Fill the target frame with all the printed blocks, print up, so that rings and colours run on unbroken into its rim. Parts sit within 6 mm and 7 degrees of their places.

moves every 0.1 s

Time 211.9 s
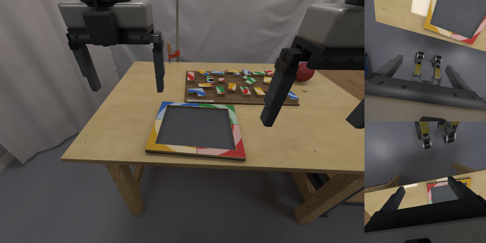C541 R546541293500600500400500504110e612499266 L477541319500600500600500497110e412497289 E502540

R500500500500500500460
R503500506500500500460
R507501515500500500460
R513504527
R519508539
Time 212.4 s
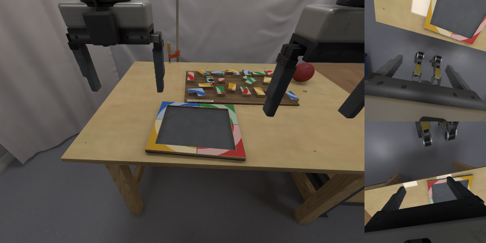C541 R549541299500600500400500503105e612501267 L477541319500600500600500497110e412497289 E502540

R522514546500500500460e501511509
R523519548501499500477e500511510
R523525548501499500500e499513512
R523530548e497515514
R522536548e495516516
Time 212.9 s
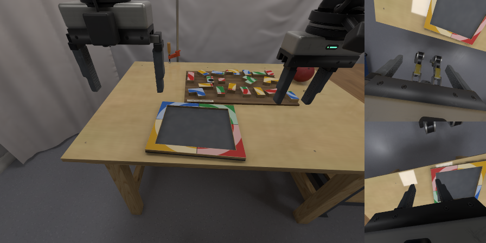C541 R563554327500600499400500503051e612508273 L477541319500600500600500497110e412497289 E502540

R522542548e493518519
R523548548e492521520
R523554548e488523523
R522558546e485525524
R520560545
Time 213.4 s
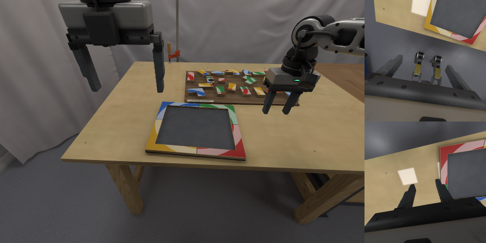C541 R575582351500600499400500503051e606520285 L477542319500600500600500497110e412498289 E502540

R517552537501499500500
R512539527
R506522516
R502509507
hold
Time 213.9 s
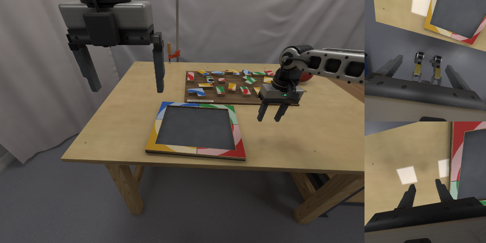C541 R579596361500600499400500502051e599530293 L477542319500600500600500497110e412498289 E502540

hold
R499500500
B496500496
B485500484
B471501468
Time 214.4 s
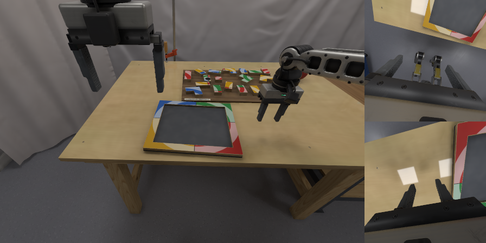C541 R579597361500600499400500502051e598529295 L477542318500600500600500497110e411497288 E502540

R502498498501500500500 B457502453
R502499498 L501499498 B447503443
B441503436
R500499499 B439503434
L501500500 B441503436
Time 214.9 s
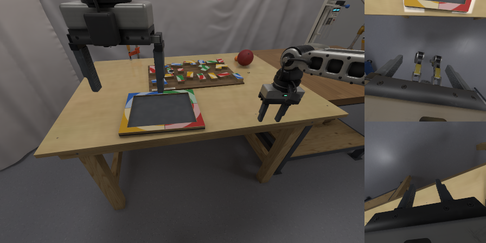C541 R579596361500600500400500502051e597529298 L477542318500600500600500497110e410497290 E502540

B448503443
L499500501 B458503453
B470502467
R499501502 B484500483
R499501502 L499501501 B500500491
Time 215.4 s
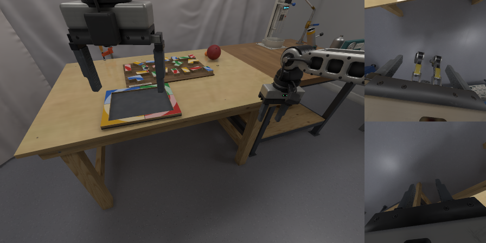C541 R579596361500600501400500502051e599530293 L477541319500600500600500497110e412498289 E502540

R498502502 B516500484
R499502501 B530499468
R502502500 B541498453
R503501500 B551497441
L501500501 B557496433
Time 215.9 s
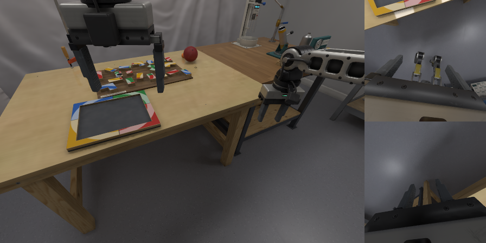C541 R579596361500600500400500502051e599530293 L477542319500600500600500497110e412498289 E502540

B561496429
R501501500 B561496429
B557496433
B549497441
B539498453
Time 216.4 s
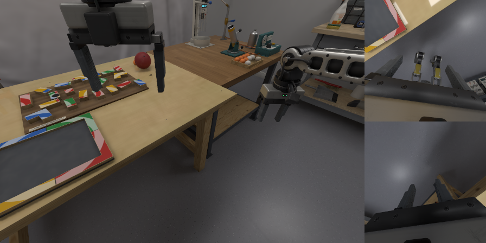C541 R579597361500600500400500502051e598529292 L477542319500600500600500497110e411497285 E502540

B527499468
L499500499 B514500485
R498499500 B506500500
L498499498 B507500513
B515500524
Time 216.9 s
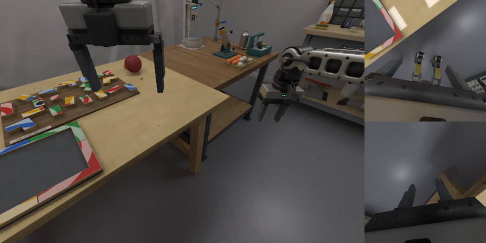C541 R579596361500600500400500502051e600530291 L477541319500600500600500497110e413498289 E502540

R499501501 B525501535
B534502545
R499500501 L499501501 B540502555
R499500501 B545502563
R499500501 B550503569
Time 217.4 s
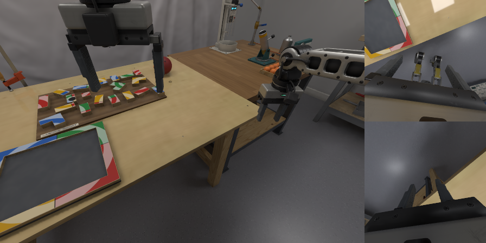C541 R579596361500600500400500502051e600530288 L477542319500600500600500497110e413498288 E502540

L499500500 B553504574
B555504578
B556504580
B557504579
B556504577
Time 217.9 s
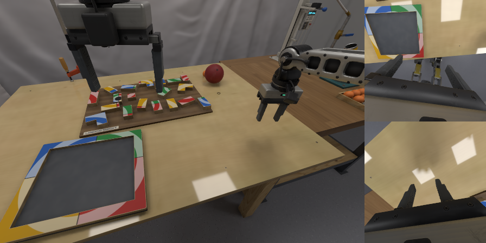C541 R578596361500600500400500502051e600530287 L476542318500600500600500497110e413498288 E502540

B553504574
B549503570
B544503563
B539502555
B532501546
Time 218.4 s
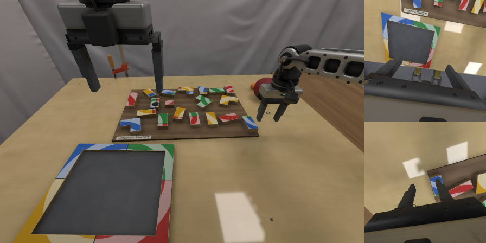C541 R579596361500600500400500502051e600530289 L477542318500600500600500497110e413498288 E502540

B525501536
R501499499 B517501525
R501499499 L501500499 B509500513
R502500498
L502499499
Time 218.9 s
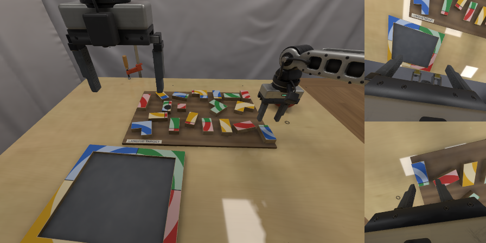C541 R579597361500600500400500502051e599530293 L477542318500600500600500497110e412498289 E502540

hold
hold
hold
hold
R504516495
R508529491499499500500
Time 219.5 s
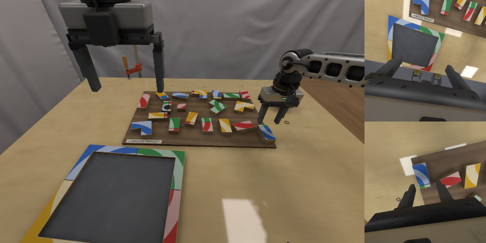C541 R580601359500600500400500502051e600530292 L477542318500600500600500497110e412498289 E502540

R507524493
R502508498
hold
hold
R500508500
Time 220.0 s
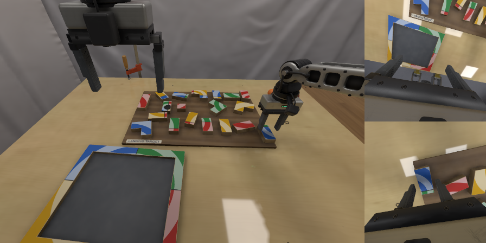C541 R581605358500600499400500501051e601533291 L477542318500600500600500497110e412498289 E502540

R500515499
R500517499
R500513500
R500507500
hold
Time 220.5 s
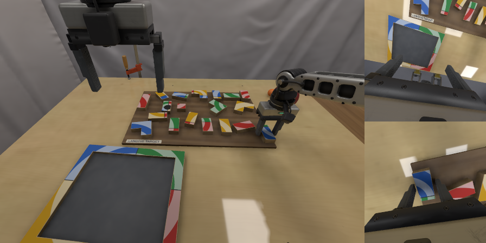C541 R581611358500600499400500501051e600536292 L477542318500600500600500497110e412498289 E502540

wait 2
R500500500500500500460
R500500500500500500460
R500500500500500500460
R500500500500500500490
R500497500500500500490
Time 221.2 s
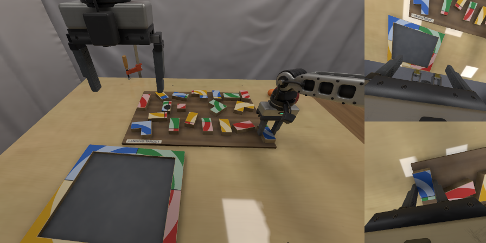C541 R581611358500600499400500501038e601536292 L477542318500600500600500497110e412498289 E502540

R500485500500500500490
R499473499500502500500
R495474491500510500500
R491482480500520500500
R487483468500533500500
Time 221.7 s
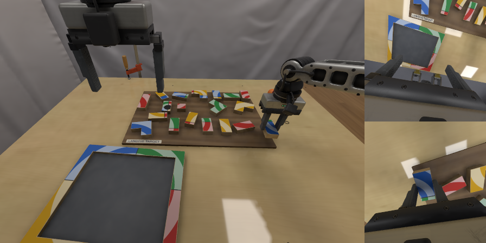C541 R579602354500600500401500516038e605531288 L477542318500600500600500497110e412498289 E502540

R482480458500543500500e522480477
R479480452499548500500e520480476
R479483451499550501500e518485477
R479486451499551501500e516489478
R479488451499551500500
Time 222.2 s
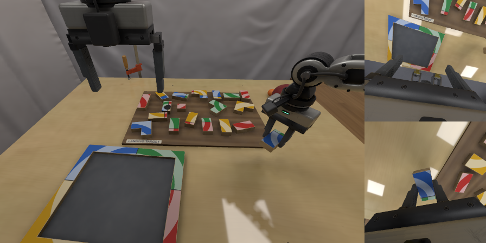C541 R569592330500600501447499585038e615522276 L477542318500600500600500497110e412498289 E502540

R479492452499550500500
R480495455499547500500
R485497465499536501500
R490499477499525501500
R495500488500513500500e500496498
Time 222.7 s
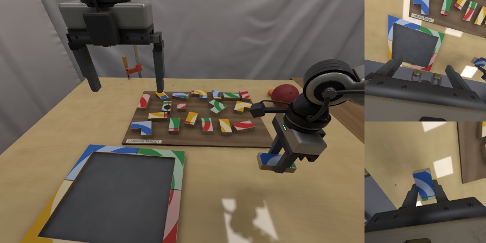C541 R560589310500600500517500598038e619521270 L477542318500600500600500497110e412498289 E502540

R498500496500505500500
hold
hold
R500500500
B497500507
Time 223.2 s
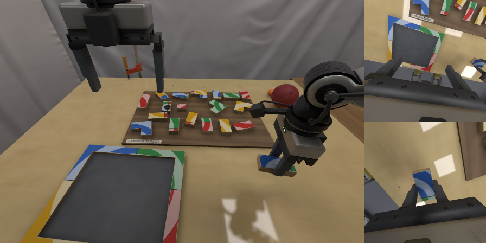C541 R560589309500600500522500598038e619520270 L477542318500600500600500497110e412498289 E502540

B494500520
B489500535
R499499500 B485499548
L499500499 B481499559
R499500500500499500500 B479499568
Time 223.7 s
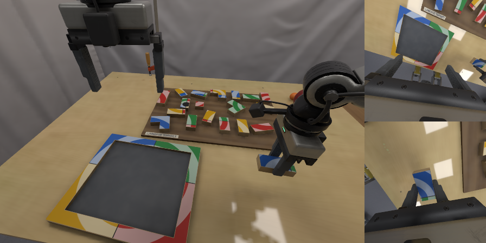C541 R559589309500600500522500598038e619520270 L477542318500600500600500497110e412498289 E502540

L499500500 B478499573
B478498574
B478498571
B480499564
B483499555
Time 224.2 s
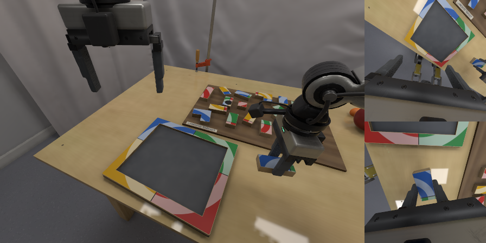C541 R559589309500600500521500598038e619520270 L477542318500600500600500497110e412498289 E502540

B487499544
B491500531
R501500500 L501500500 B496500515
R501500500500501500500 L501500501 B499500506
B499500508
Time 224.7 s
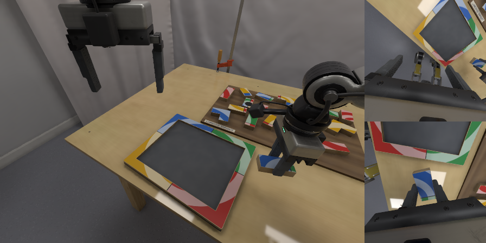C541 R559589309500600500521500598038e619520270 L477542319500600500600500497110e412498289 E502540

B498500517
L499500499 B497500527
L499500499 B496500535
B495500543
R499499500 B494500550
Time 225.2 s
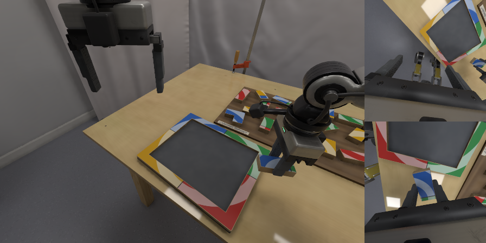C541 R559590309500600500522500598038e619520270 L477542318500600500600500497110e412498289 E502540

B494500557
B493499563
R500500501500499500500 L499500500 B492499568
B492499573
R499500500 B492500577
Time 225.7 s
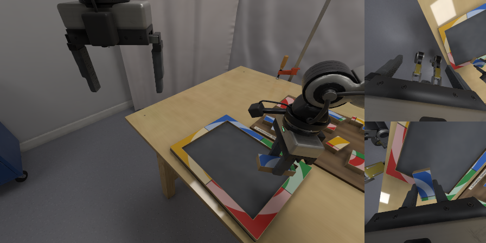C541 R559589309500600500521500598038e618520270 L476542318500600500600500497110e412498289 E502540

B491500580
B490499582
B490499584
B491499584
B491499584
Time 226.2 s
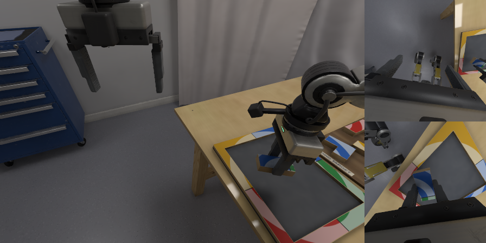C541 R559589309500600500521500598038e618520270 L476542318500600500600500497110e412498289 E502540

B491499583
B491500580
B492500577
B492499573
B492499569
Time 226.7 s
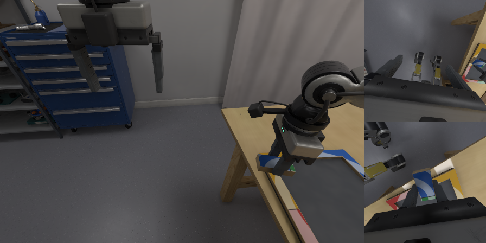C541 R559589309500600500521501598038e618520270 L477542318500600500600500497110e412498288 E502540

B493500563
B494500557
B495500550
R501500499 L501500500 B495500543
B496500535
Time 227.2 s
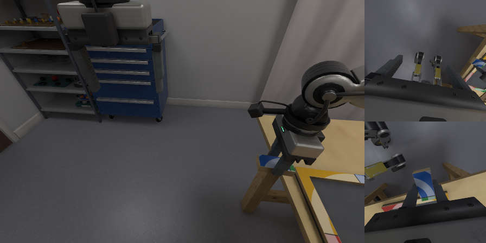C541 R559589309500600500521500598038e618520270 L477542318500600500600500497110e412498289 E502540

B497500527
L501500500 B498500518
R501500500 B499500509
R501500500500501500500 L501500500 B496500499
B487500487
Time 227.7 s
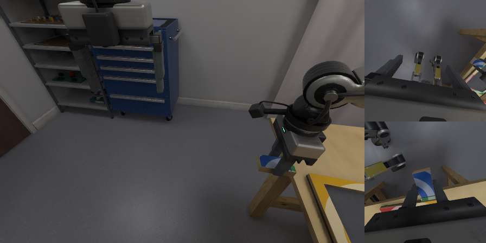C541 R560589309500600500521500598038e619520270 L477542318500600500600500497110e412498288 E502540

B472500472
R501499498 L501499498 B458501458
B448502448
L501499499 B441503441
R500499499 B439504438
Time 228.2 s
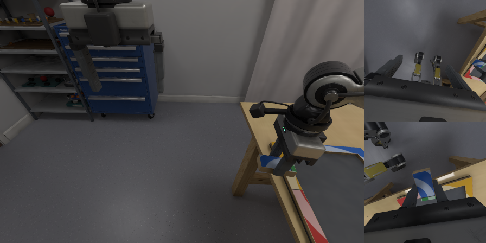C541 R560590308500600499522501598038e619520269 L477542318500600500600500497110e412498289 E502540

B440504439
B445503444
B454502453
B466501465
R499501502 B481501480
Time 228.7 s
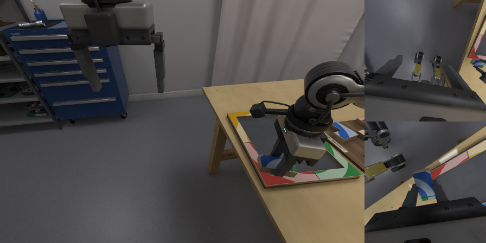C541 R560589309500600500522500598038e619520270 L477541319500600500600500497110e412498289 E502540

L499501502 B496500492
R499501502 L498501502 B511500496
B525500493
B538500487
B549499482
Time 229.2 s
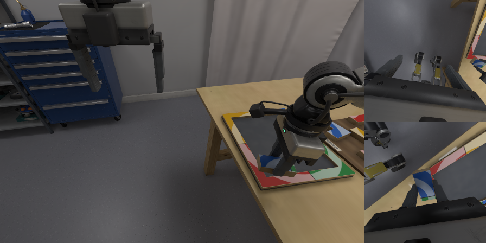C541 R560589309500600500522500598038e619520270 L477541319500600500600500497110e412498289 E502540

B557498478
L501501501 B561498477
B562499477
B558499479
B552499481
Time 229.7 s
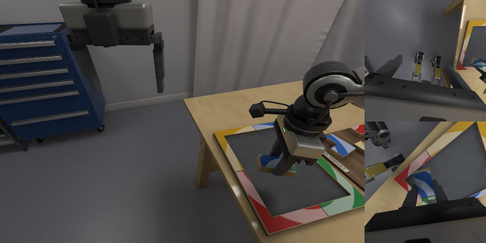C541 R560589308500600499522501598038e619520269 L477542318500600500600500497110e412498289 E502540

L500499499 B542499484
B530500488
B516500494
hold
hold
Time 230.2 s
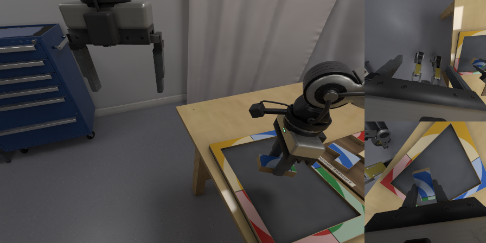C541 R560590309500600499522501598038e619520270 L477542319500600500600500497110e412498289 E502540

hold
hold
hold
hold
E498500
E482504
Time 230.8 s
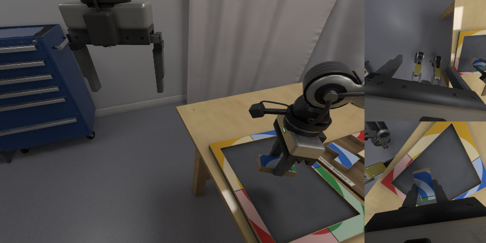C541 R560589309500600500521500598038e619520270 L477542319500600500600500497110e412498289 E502540

E453511
E418519
E389526
E373530
E373530
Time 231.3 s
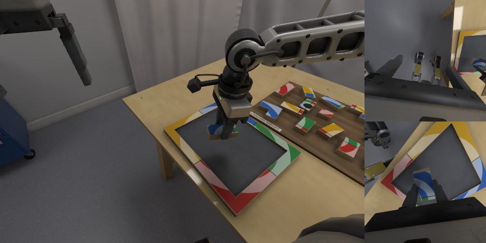C546 R523588326500600500480500598038e593518315 L443540301500600500593500538110e396496248 E478546

E390526
E423518
hold
hold
hold
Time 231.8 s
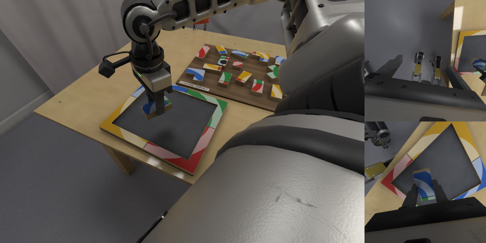C552 R484586328500600500443500582038e552516345 L420538274500600500570500571110e398494206 E455551

hold
hold
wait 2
R502500507500508500500
R504501516500517500500
R506504526500527500500
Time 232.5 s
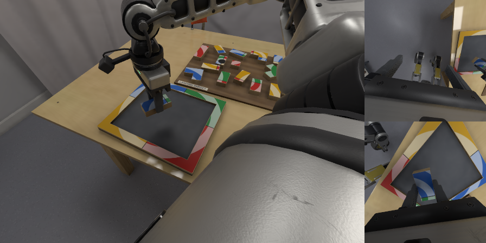C552 R484586331500600500453500588038e554517345 L420538273500600500570500571110e398494205 E454552

R507508533500535500500
R508513537500539501500
R508516538500539501500e509507499
R508520536501537500500e504506500
R507521533501534500500e500507501
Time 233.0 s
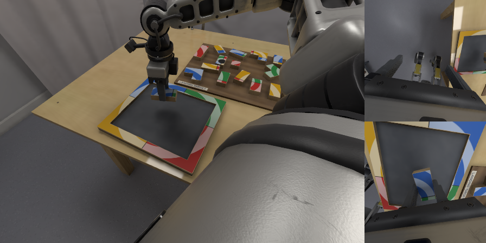C552 R488593349499600499519501598038e558521344 L420538273500600500570500571110e398494205 E454552

R506518525500527500500e500506501
R504513517500518500500
R502507508501509500500
hold
hold
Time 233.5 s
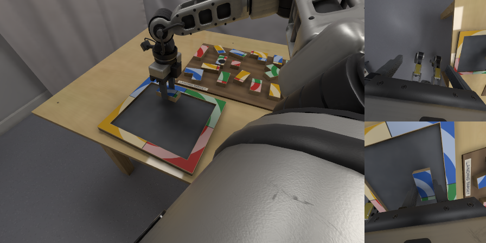C552 R490600357499600500547500588038e558523345 L420538273500600500570500571110e398494205 E454552

R500499500
hold
hold
R501505499
R502509498
R502511498
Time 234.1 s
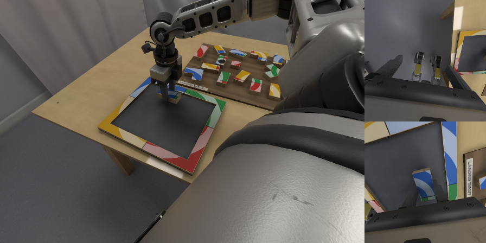C552 R491602357499600500546500589038e558524345 L420538273500600500570500571110e398494205 E454552

R501510499
R500510500
R500510500
R500509500
R500507500
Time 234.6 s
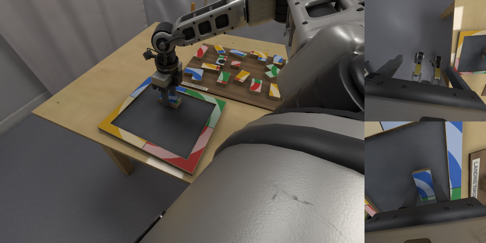C552 R491607357499600500546500589038e557526345 L420538273500600500570500571110e398494205 E454552

R500504500
hold
hold
R500500500500500500513
hold
hold
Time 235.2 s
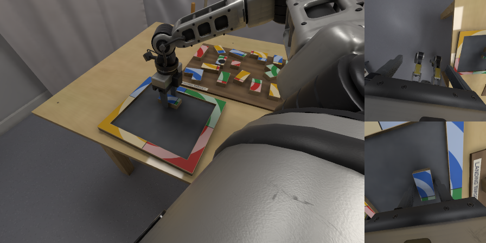C552 R491608357499600500546500589051e557526345 L420538273500600500570500571110e398494205 E454552

hold
R500497500
R500484500
R501471502499499500500
R508474509499493499500
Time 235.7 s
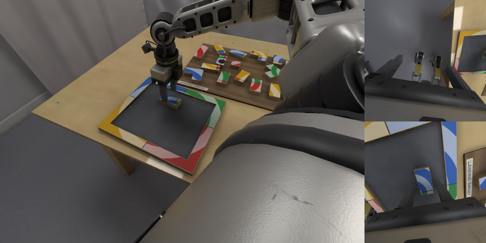C552 R491600357499600500545501589051e559524345 L420538273500600500570500571110e398494205 E454552

R517487519499487498500
R528494532499478496500
R537493542499471495500
R541494546499468495500
R542496547500467495500
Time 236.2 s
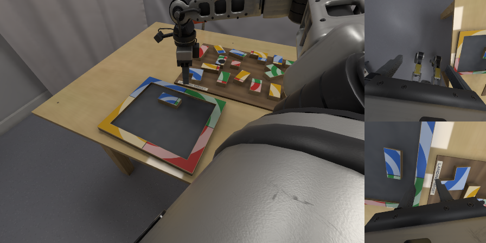C552 R508596377507600499500501600051e566525343 L420538273500600500570500571110e398494205 E454552

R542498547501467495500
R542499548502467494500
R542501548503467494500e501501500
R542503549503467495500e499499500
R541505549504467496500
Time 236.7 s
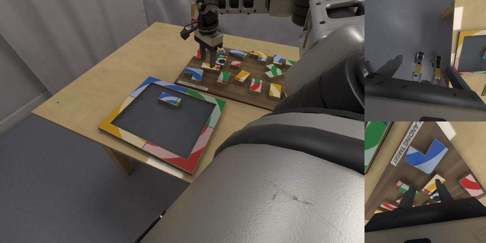C552 R531596402513599509443500582051e568526342 L420538273500600500570500571110e398494205 E454552

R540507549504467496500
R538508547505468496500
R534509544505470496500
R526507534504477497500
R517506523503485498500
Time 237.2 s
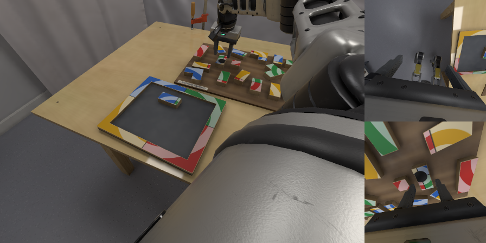C552 R549600423511597521411500545051e563530344 L420538273500600500570500571110e398494205 E454552

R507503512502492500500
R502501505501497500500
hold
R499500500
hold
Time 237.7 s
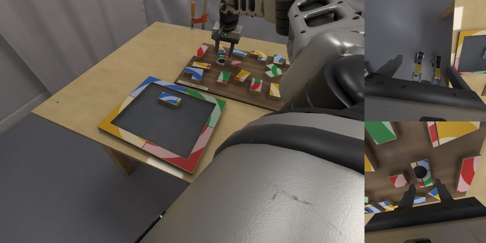C552 R550600425510597523409500541051e561532344 L420538273500600500570500571110e398494205 E454552

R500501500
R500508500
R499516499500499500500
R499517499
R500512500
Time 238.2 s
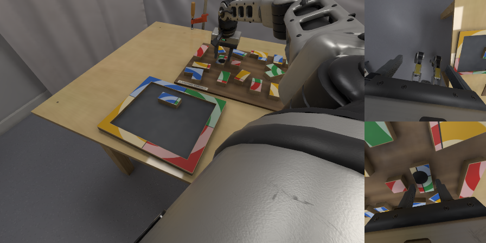C552 R550605425510597523409500540051e561534345 L420538273500600500570500571110e398494205 E454552

R500506500
hold
hold
R501500500
hold
hold
hold
R501500500
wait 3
